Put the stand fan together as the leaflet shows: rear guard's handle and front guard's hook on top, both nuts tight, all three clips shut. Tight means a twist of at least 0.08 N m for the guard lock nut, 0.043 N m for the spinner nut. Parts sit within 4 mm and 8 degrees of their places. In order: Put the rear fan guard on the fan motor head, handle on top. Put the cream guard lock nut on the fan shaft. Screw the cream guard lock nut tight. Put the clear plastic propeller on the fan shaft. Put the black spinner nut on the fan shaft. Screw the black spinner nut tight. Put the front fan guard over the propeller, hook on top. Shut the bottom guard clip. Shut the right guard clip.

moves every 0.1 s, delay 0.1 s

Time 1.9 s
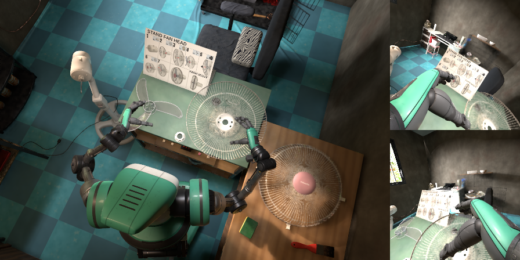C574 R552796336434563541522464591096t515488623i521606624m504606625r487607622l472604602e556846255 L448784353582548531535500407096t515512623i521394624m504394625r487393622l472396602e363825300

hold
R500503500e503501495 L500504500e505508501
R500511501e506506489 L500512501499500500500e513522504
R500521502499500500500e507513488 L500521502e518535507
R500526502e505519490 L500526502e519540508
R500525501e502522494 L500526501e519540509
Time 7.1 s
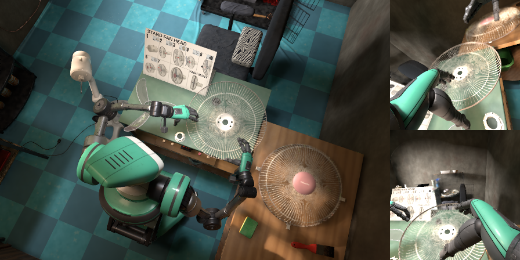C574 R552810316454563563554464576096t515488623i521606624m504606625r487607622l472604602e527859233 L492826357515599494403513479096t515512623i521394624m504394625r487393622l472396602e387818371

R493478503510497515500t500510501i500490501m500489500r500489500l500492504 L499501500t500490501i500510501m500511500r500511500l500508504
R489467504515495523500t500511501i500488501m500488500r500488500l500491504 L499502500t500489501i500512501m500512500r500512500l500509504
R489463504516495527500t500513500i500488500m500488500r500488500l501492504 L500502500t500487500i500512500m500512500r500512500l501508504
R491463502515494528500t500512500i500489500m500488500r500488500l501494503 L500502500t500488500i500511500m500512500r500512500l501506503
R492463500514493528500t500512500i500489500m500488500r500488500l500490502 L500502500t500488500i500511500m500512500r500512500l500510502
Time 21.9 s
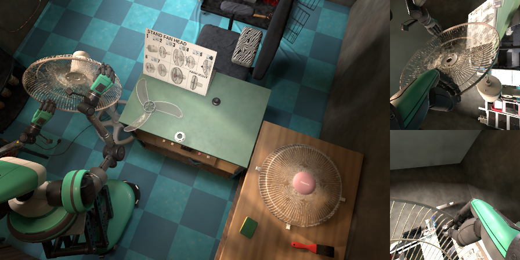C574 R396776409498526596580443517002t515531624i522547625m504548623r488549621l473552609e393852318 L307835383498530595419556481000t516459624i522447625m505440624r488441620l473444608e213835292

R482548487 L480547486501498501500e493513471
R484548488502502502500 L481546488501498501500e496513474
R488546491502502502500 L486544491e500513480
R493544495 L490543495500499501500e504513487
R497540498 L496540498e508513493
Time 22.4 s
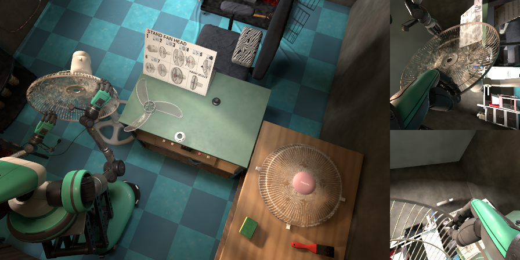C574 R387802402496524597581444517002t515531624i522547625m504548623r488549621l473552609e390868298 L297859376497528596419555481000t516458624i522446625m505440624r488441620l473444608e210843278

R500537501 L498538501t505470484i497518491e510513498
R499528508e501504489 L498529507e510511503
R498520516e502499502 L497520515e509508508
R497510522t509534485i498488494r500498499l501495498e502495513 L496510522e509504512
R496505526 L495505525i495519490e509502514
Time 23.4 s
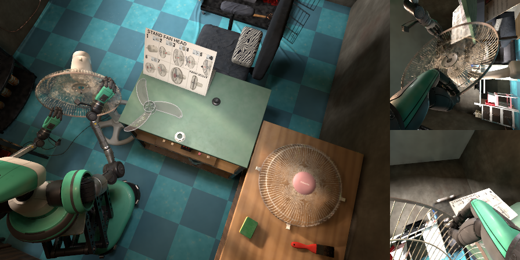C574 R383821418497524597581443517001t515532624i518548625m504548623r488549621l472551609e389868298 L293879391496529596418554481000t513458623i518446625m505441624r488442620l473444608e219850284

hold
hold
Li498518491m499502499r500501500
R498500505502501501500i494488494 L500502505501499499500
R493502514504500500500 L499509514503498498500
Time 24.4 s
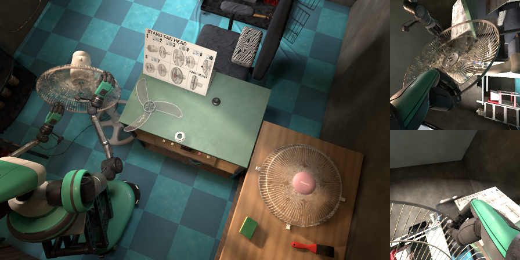C574 R380823427495520598579441516000t516533624i519547625m504548623r488549621l473551609e388865304 L291884401494525597420557481000t516459624i522447625m504442623r488443620l473444608e225851290

R501497505t507531486i501488495m501494497l501494498 L501497505
R501498504 L501497504
R501497503 L502497504i499517492m500500501r501503499
R501498503 L501497504
R501499504 L501498505
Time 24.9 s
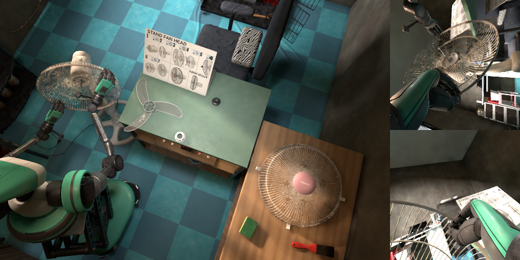C574 R380823430495520598579441516000t516533624i519547625m505548623r488549621l472551609e389863306 L292883404494525597420557481000t515459624i522447625m505442623r488443621l473444608e226851292

R500500505 L500499505t504469484i495518491
R499501505 L499500505
R499501504 L499500504
hold
hold
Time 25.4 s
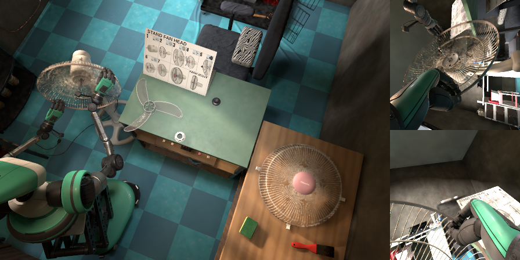C574 R380822431494520598579441517000t516533624i519547625m505548623r488549621l472551609e388863307 L292883405494524597420557481000t516459624i522447625m505442624r488444620l473444608e227851293

R499501501 L499500501i497517492
R499500500 L499499500
L499498501
R500499503 L499498503i495519490
L500497504
R501498503 L501497503
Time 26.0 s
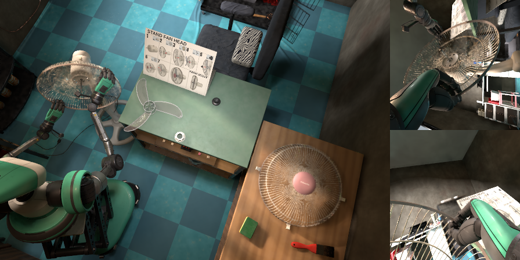C574 R380822431494520598579441517000t516533624i519547625m505548623r488549621l472551609e388863307 L292883405494525597420557481000t517459624i524447625m505441624r488444620l473444608e227851293

R502498502t506531487m500494496l501494498 L502498502i499516492m500501499
R502499501
R501501500 L500500502i500515493
R500502501 L499500502
R499502501 L499500502
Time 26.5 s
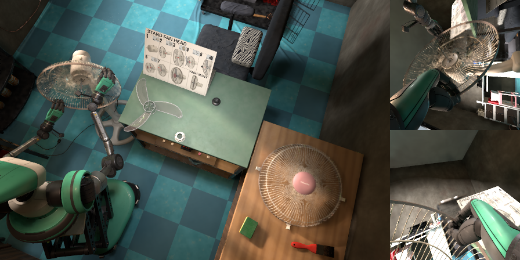C574 R381822431494520598579441517000t516533624i519547624m505547623r488549621l472551609e389863307 L292883405494525597420557481000t514459624i519447624m505442623r488443620l473444608e227851293

R498502501 L498500502
R498501502
R499500503 L499498503
R499500504 L499498504
R499501505 L499499505
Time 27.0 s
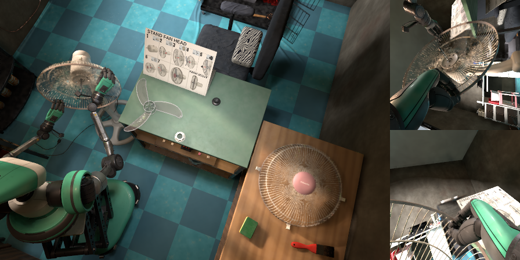C574 R380822431494520598579441517000t516533624i519547624m505547623r488549621l472551610e388863307 L292883405494524597420556481000t514459624i518447624m505442623r488443620l473444608e227851293

hold
Li501515494m500500501r500503499
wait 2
R500501499 L499499500
R500501497 L499499497
R499500496t505531486i500488494r500499500l502493497 L499499496
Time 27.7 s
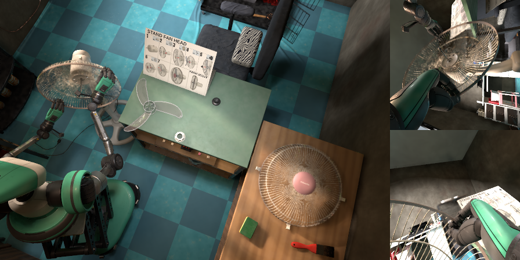C574 R380822432494520598579441517000t516533624i519547624m505547623r488549621l472551610e388863308 L292883406494524597420556481000t514459624i518447625m505442624r488443620l473444608e227851293

R499500496 L499499497
Ri499491496r500498499
Ri496496498
hold
Ri497492497
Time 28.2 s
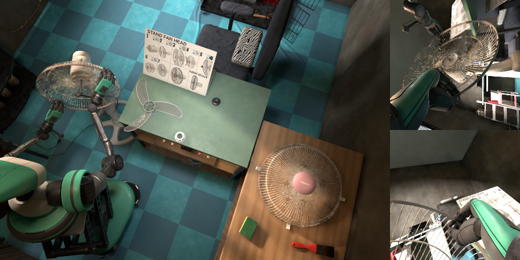C574 R380822430495520598579441516000t516533624i523547624m505547623r488549621l473551609e388863307 L291883404494525597420557481000t514459624i518446625m505441624r488443620l473444608e226851292

R500499499t505530487i498491496m500493495
R500500500502501502500i498490496 L500500501501499500500
R500501501503500502500m499492495 L500501503502499501500
R500501502m498491494 L500501505
R499500503i499488495 L500500505
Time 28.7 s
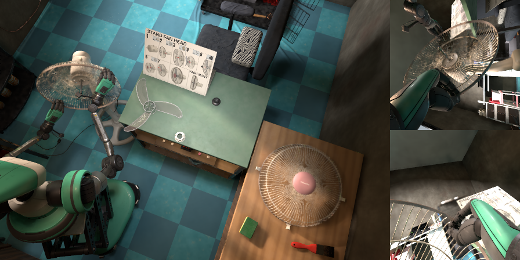C574 R380823431494518598579441516000t516533624i520547625m507547622r488549621l473550609e389863306 L291883405494523597419556481000t514459624i518446625m505441624r488444620l473444608e227851293

R499499502501502502500m499492495
R499499500i501487494m501497498
Rt506531487i502486494m502498499
Li502516493r500504498
Ri501487494m501495497
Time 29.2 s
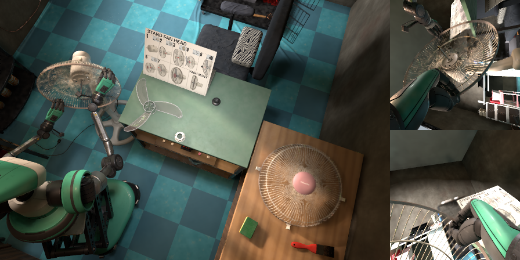C574 R380823432494518598579441515000t515533624i519547624m504548623r488548621l472550609e388863307 L291883406494523597419556481000t514459624i518446625m505441624r488444620l473444608e228851294

R499500501i500488495m500494496 L500499501
R499500503 L500500503
R498501505 L500500505
R498501505i502486493m500496497 L500500505
R498501505 L500500505500500499500r500502499
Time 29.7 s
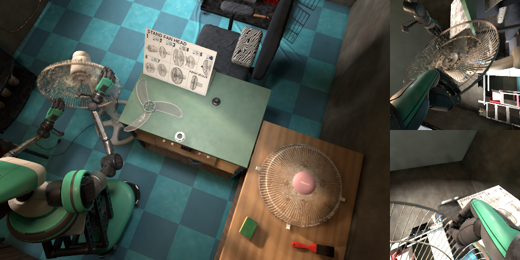C574 R380823433494518598579441516000t515533624i517547624m504547622r488548621l472550609e388862308 L291883408493523597419556481000t515459624i522447625m505441624r488444620l473444608e228851295

R499501505 L500500504
R499500504i500489496m501496498 L500500504
R499500502 L500500503
R499500501t505530487i499490496
Ri498491496m501495497l501493497
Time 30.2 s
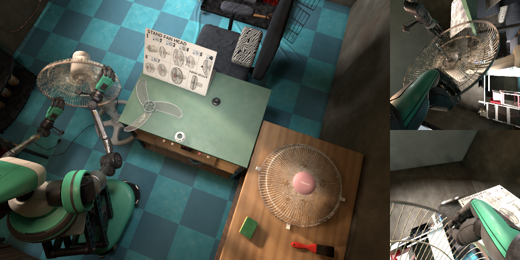C574 R380823435494517598579441515000t516533624i522547624m504548623r488549621l472551610e387862309 L291884410494522597420557482000t516459624i522447625m505441624r488444619l473444608e229850296

hold
Ri499487494
R499502501499500502500t503523492i500488495m501496498r500499500l502495498
Rt501508498i500496499m500499499l501498499
Rt500499500i499501500m500501500r500501500l500501500
Rt500499500i499502501m500502500r500502500l500501500
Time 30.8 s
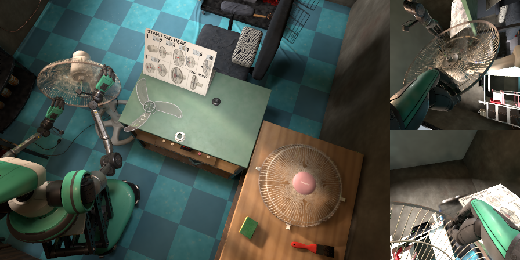C574 R380823435492519598580442517000t515533624i521547625m504548623r487549622l473551610e387861309 L291883410494522597420557482000t516459624i522447625m505441624r488444619l473444608e230850297

Rt500499500i499503501m500502500r500502500l500502500
Rt500498500i500503501m499502500r500503500
R500502500500501500500t500494500i499509501m499507500r500503498l499505499
R500501500t501489500i500517499m500513501r500514500l499516499
Rt500486500i500523497m500519502r500518501l500523499 Lt505470485i498516492m499501499r501502499
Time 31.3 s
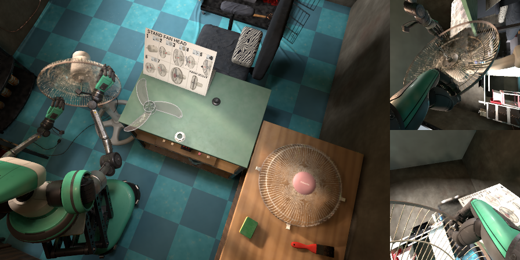C574 R379823435493518598580442516009t515529624i520553626m503553623r487553621l473556610e386861309 L291884410494522597420557482000t516459624i522447625m505441624r488444619l473444608e230850297

Rt500486500i501520498m500520502r500520501l500517500
Ri501514499m500515501l501512500 L500501500
Rt500496500i501506501r500510500l500506500 Li491516492r500501500
Rt500501500
Lt503470484i491517491
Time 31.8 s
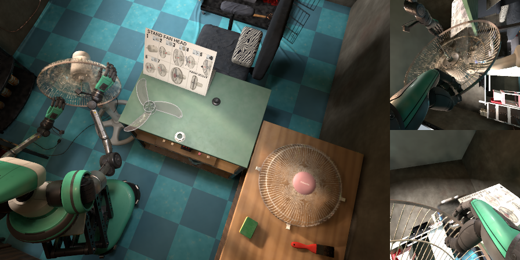C574 R379823435494518598580442516051t515513624i521579625m504578625r487577622l473581609e386861310 L291883410494522597420557482000t518459624i528448625m504441624r488444619l473444608e230850297

hold
hold
hold
R501499494
R501498488
R501497483e508506489
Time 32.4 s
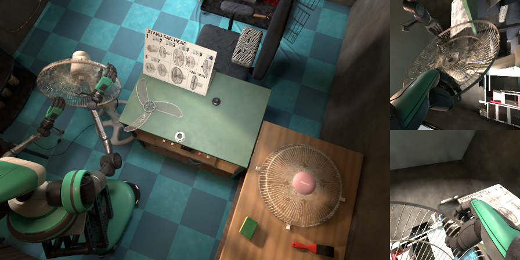C574 R379823433494518598580443516050t515514624i521580626m504579625r487580622l473582609e386862309 L291883410494522597420557482000t517459624i525447625m504441624r488444619l473444608e230850297

R502495479 Li494519491
R502494471
R504494465
R513496466496502500500
R524500471491505500500 Lt506471485i498518491m501502499
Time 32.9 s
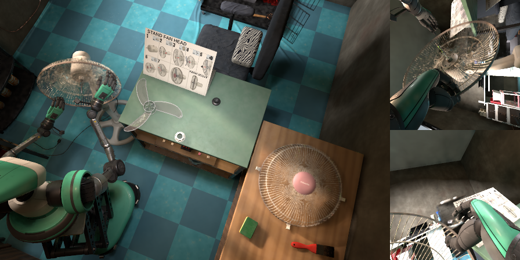C574 R381821419494519598580443516050t515514624i521580626m504579625r487580622l473582609e390867300 L291884410494522597420557482000t515458624i522446625m504440624r488443620l473444608e230850297

R539505478484509500500e516500491
R551510483479511501500e519496498
R555512483477510502500e519494500
R555513480477509503500e518494500 L499499500500499500500i500517492m500501500
R555513477477508503500e518493500
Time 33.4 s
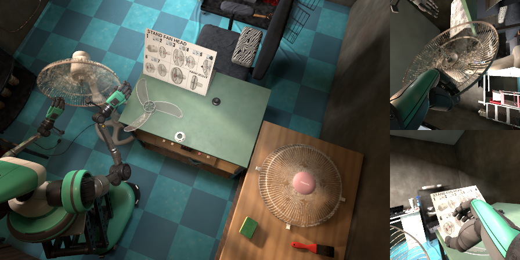C574 R406826407508550586585451520050t515514624i521580626m504579625r487580622l473582609e399867295 L291884410494523597420557482000t514458624i519446625m505441623r488443620l473444608e230850297

R554514475478507503500e519493499
R552513472479506504500e519493498
R552513469479505506500e519492497
R551513467480503507500e519492495
R550514466481501507500e519492492
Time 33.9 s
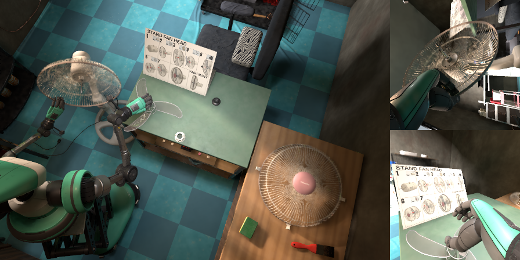C574 R435835392510580559591468527050t515515624i521580626m504579625r487580622l473582609e409863294 L291884410494523597420556482000t514458624i517446625m505441624r488443620l473444608e230850297

R549514463483499508500e519493490
R549512461485498509500
R548512460487495509500
R547512459489493509500
R546512457492490509500
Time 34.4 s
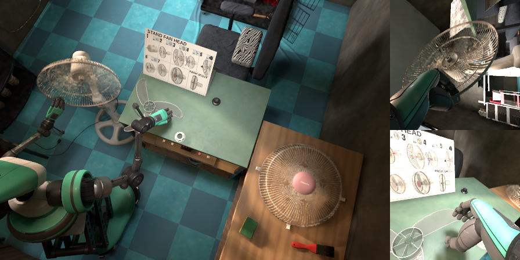C574 R460843371493594534592493538050t515515624i521580626m504579625r487580622l473582609e418860289 L291884410494522597420556482000t514458624i517446625m505441624r488443620l473444608e230850297

R546511456495488509500
R546511455499484507500
R545511454503481505500
R542511454507478502500
R538509457510478500500
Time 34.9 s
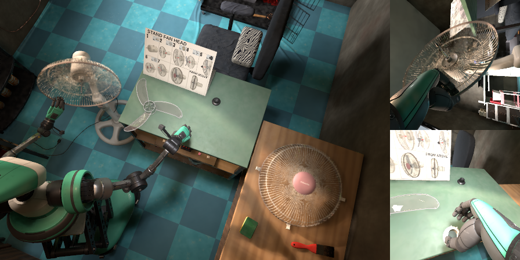C574 R483849347471592526577506563050t515515624i521580626m504579625r487580622l473582609e425857281 L291884410494522597420556482000t514458624i517446625m505441624r488443620l473444608e230850297

R523506473508486499500
R508502490
R500500499
hold
hold
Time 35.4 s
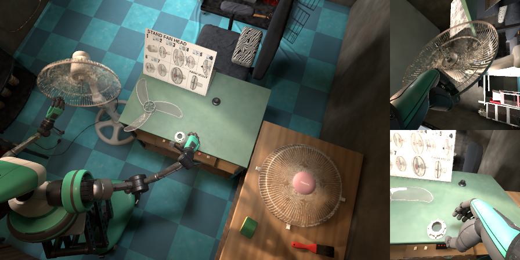C574 R491851338466590529565500576050t515515624i521580626m504579625r487580622l473582609e429854277 L291884410494522597420557482000t514458624i517446625m505441624r488443620l473444608e230850297

hold
Rt500499500i500501500m500501500
Rt500493501i501508501m501505501r500494498l500499500
Rt500484501i502515501m501513501r501477488l502483498
Rt500479500i502522499m502521501r502465468l506462483 Lt508472485i502518491
Rt500481498i502515498m502521499r502469455l506460461
Ri501510498r502485460l504478457
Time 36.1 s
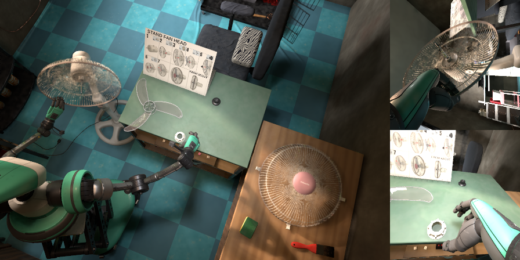C574 R491851338466590529565500576081t515499625i523596627m505593627r488555607l475560605e429854277 L291884410494522597420557482000t515458624i520446625m505441624r488443620l473444608e230850297

Rr501497478l501495474 Lt503471485i494515493m499501500
Rl499503490
Rl500501496
R496503504t500504501i500491501m500495500r500500499l500500496 Lt505472486i499518492r500503499
R488510511
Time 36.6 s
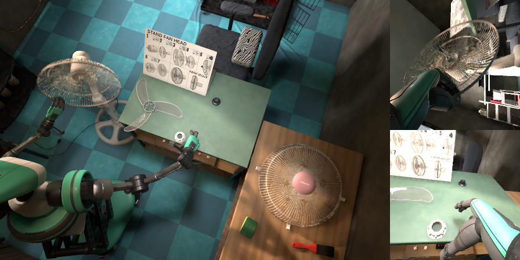C574 R491851338466590529565500576096t515488623i524606624m506606625r490540567l478539562e429855277 L291884410493522597420557482000t515458624i519445625m503440624r488443620l473444608e230851297

R482515517500501500500t500504501i500493500m500495500
R480516519t500506500i500495500m500495500
R485517514500501500500t500506500i500494500m500495500
R493520507500501500500t500505500i500494500m500495500
R498519502t500505500i500494500m500495500
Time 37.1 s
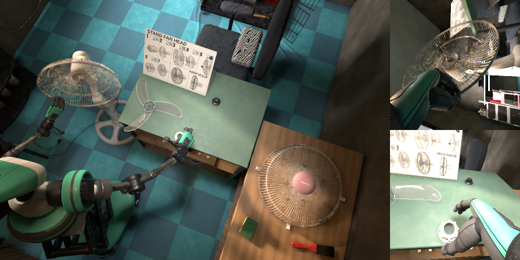C574 R483858345467590529566500575084t515497624i524593625m506597625r490540566l478539559e422860278 L291884410493522597420557482000t515458624i521446625m504440624r488443620l473444608e230850297

R500516500t500506500i500494500m500495500
R500511499i500494500m500495500
Rt500505500i500494500m500495500
Rt500505500i500494500m500495500
Rt500505500i500495500m500495500
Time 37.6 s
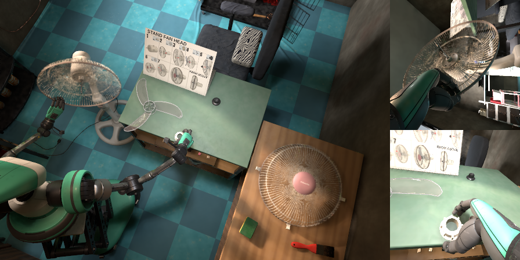C574 R483866346467590529567500575068t515504624i523583625m506591625r490540566l478539559e419863277 L291884410493522597420557482000t515458624i521446625m504440624r488443620l473444608e230850297

Rt500505500i500495500m500495500
Rt500505500i500495500m500495500
Rt500501500i500500501m500495500
Ri500501500m500495500
Rm500495500
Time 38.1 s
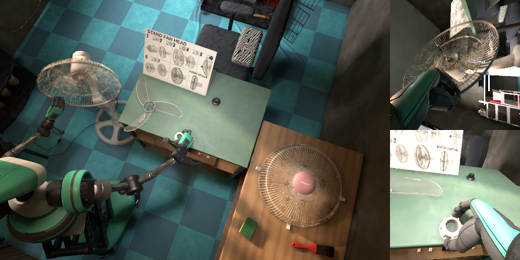C574 R483866346467590529567500575058t515509624i524578626m507585625r490540566l478539559e419863277 L291884410493522597420557482000t515458624i521446625m504440624r488443620l473444608e230850297

Rm499495500
Rm499495500
Rm499495500
Rm500495500
hold
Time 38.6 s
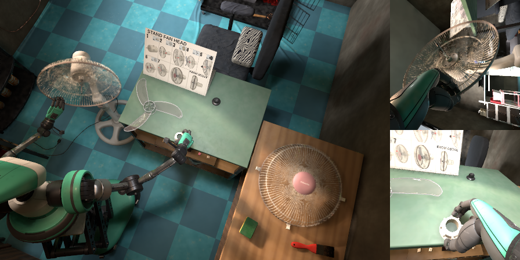C574 R483866346467590529566500575055t515509624i524580625m506579625r490540566l478539559e419863277 L291884410493522597420557482000t515458624i521446625m504440624r488443620l473444608e230850297

Rt500506500i500498500m500499500
Rt501517499i499493500m499494499r500501498l501501498
Rt502528496i499488498m499489497r500500497
Rt502529494i499486497m499486496r500500497l501501497
Rt502530494i499484497m499484496r500500497
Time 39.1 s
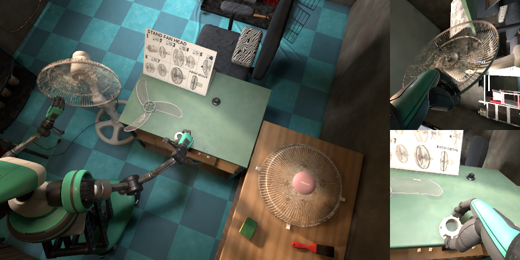C574 R483865346467590529566500575051t515512624i523579625m506578625r490541564l479539558e419863277 L291884410493522597420557482000t515458624i521446625m504440624r488443620l473444608e230850297

R500494500r500500497l500500498 L500500500
R500483500r500500497l500500498
R496470503501498498500m500485496r500500497l500500498
R488464508503493494500
R479460514505488489500t501530494r500501497l500501498
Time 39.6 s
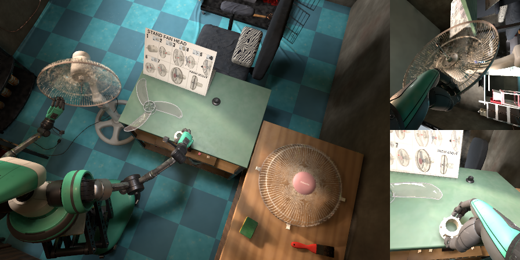C574 R482859346468590529566499575050t515512625i524578625m506577625r490540560l479540554e421861278 L291884410493522597420557482000t515458624i521446625m504440624r488443620l473444608e230851297

R471458519507484485500
R465457522509481482500 Lt505473486
R462458522509480482500r499501499l500501499
R460459521509481483500
R458461520510481483500
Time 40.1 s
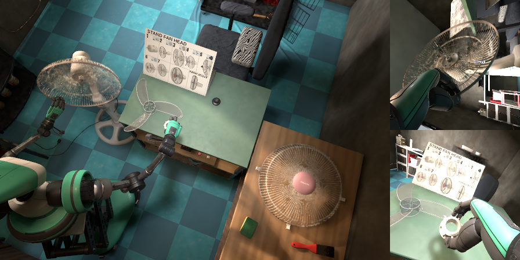C574 R468838356484593534537474589050t515512625i524578625m506577625r490541557l478541552e423859281 L291884410493522597420557482000t515458624i521446625m504440624r488443620l473444608e230851297

R456464519510480483500r500501499l500500499
R454466519510480483500e499497511
R452469518511481483500e498497512
R450472517511481483500e498498510
R448475516511480484500
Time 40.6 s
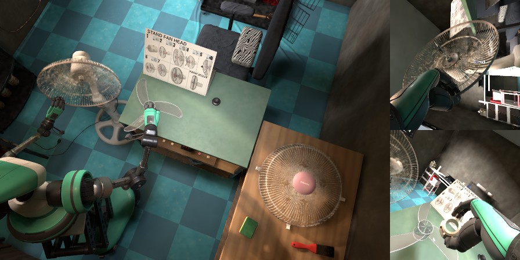C574 R444819367499588547493453588050t515512625i524578625m506577625r490542556l478542551e423857286 L291884410493522597420557482000t515458624i521446625m504440624r488443620l473444608e230850297

R446478515511480484500
R445483514511481485500
R444487513510481485500
R443491512510480485500
R442496512510480486500e493502509
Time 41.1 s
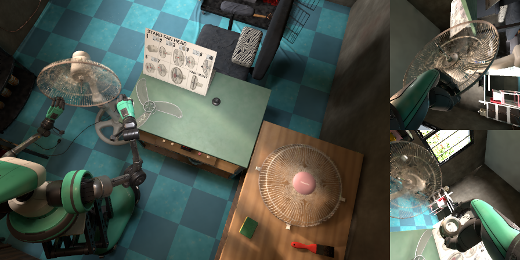C574 R416808376504577563449447568050t515512625i524578625m506577625r490542556l478542551e423855290 L291884410493522597420557482000t515458624i521446625m504440624r488443620l473444608e230850297

R443502511510481487500e490504509
R443506511510481488500
R444512510509481489500
R445517510509482490500
R447523510508483490500
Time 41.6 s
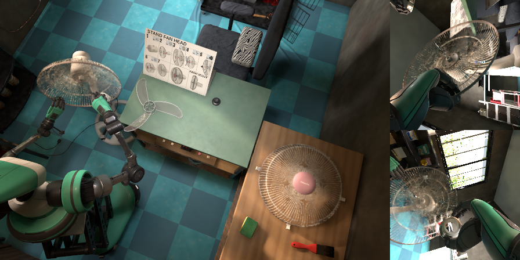C574 R385810382497565576418455536050t515512625i524578625m506577625r490542556l478542551e419856294 L291884410493522597420557482000t515458624i521446625m504440624r488443620l473444608e230851297

R450528511507484491500e486509501
R453533511506485492500e484510500
R456537511505486493500e485510499
R459542512504488494500
R462545513503490495500
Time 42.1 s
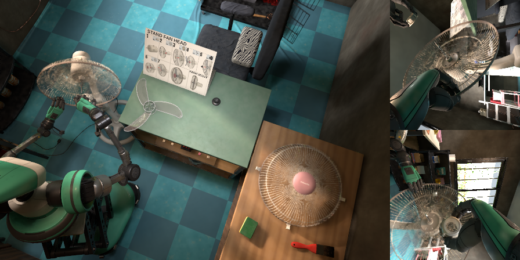C574 R358825387485557580405468505050t515512625i524578625m506577625r490542556l478542551e413860295 L291884410493522597420557482000t515458624i521446625m504440624r488443620l473444608e230850297

R466546514503491496500
R469546514502492497500
R476538516501495498500
R486523520
R494509517500499500500
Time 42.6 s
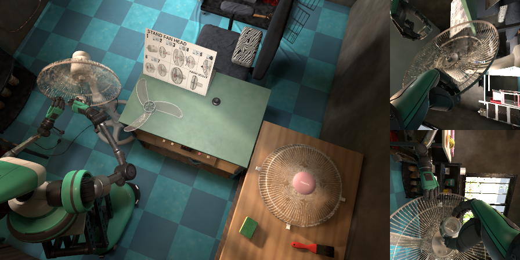C574 R340848394476555580404475488050t515512625i524578625m506577625r490542556l478542551e406864295 L291884410493522597420557482000t515458624i521446625m504440624r488443620l473444608e230850297

R499503508 Lt504473487i498518491m501502500
R500501501500500500500
hold
R500500500
R500501506
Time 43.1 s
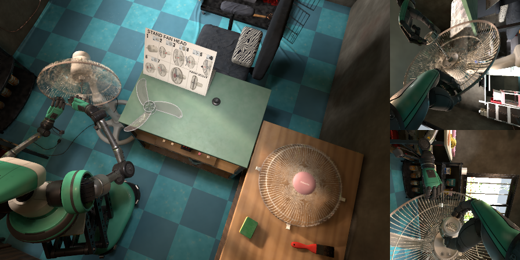C574 R339850398475555580404475487050t515512625i524578625m506577625r490542556l478542551e404863298 L291883410493522597420557482000t516459624i526447625m505441624r488444619l473444608e230850297

R499502517e491498512
R497503525
R496503528499501500500
R496503530 Lt503472486i494518491
R495504532
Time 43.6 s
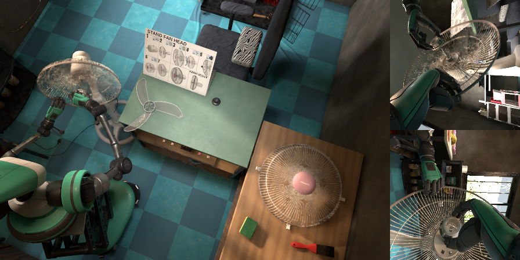C574 R338851408476556579404475488050t515512625i524578625m506577625r490542556l478542551e400862304 L291883410493522597420557482000t516459624i526447624m505441624r488444619l473444608e230851297

R495504532
R495504528 Li500518491
R495503523
R497502518
R498501512
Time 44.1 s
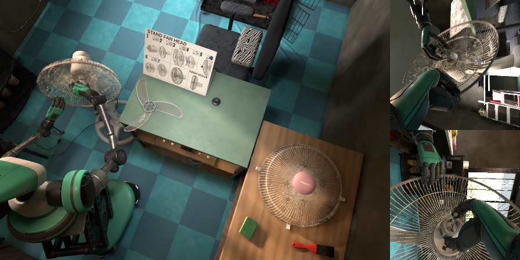C574 R335854423476556579404475488050t515512625i524578625m506577625r490542556l478542551e393856315 L291884410493522597420557482000t514458624i522447625m505441624r488444619l473444608e230851297

hold
hold
R500500500
hold
hold
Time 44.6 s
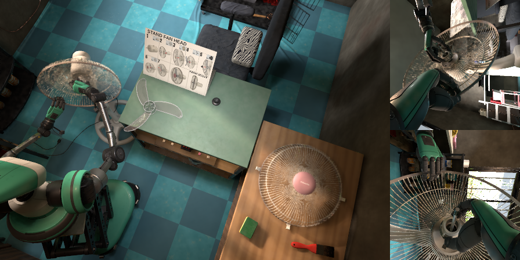C574 R335854426476556579404475489050t515512625i524578625m506577625r490542556l478542551e392854317 L291884410493522597420557482000t515459624i523447625m505440624r488444619l473444608e230851297

R500499501
R501499502499500499500
R500500504
R499501505
R499500505
R499500504
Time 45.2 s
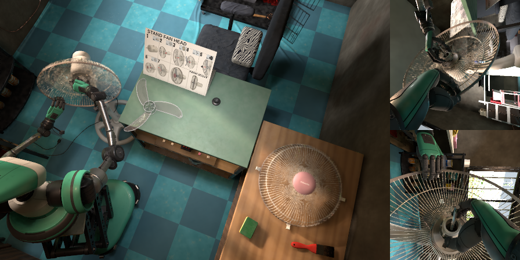C574 R335855428477557579404476489050t515512624i524578625m506577625r490542556l478542551e391853318 L291884410493522597420557482000t515459624i523447625m505440624r488444619l473444608e230851297

hold
R500500501
hold
Lt506472486i497519491m500502499
R500500500500500501500
